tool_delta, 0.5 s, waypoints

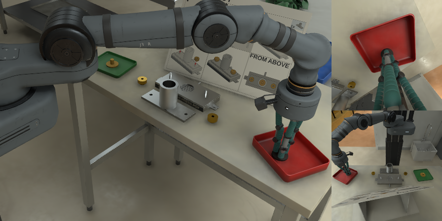R 337 696 751, 1 100 0, 75 0 -66, 12. Base. Camera 722, 3 61 79, 100 -4 0

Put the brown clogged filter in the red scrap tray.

R500500501500500500512 B500500500
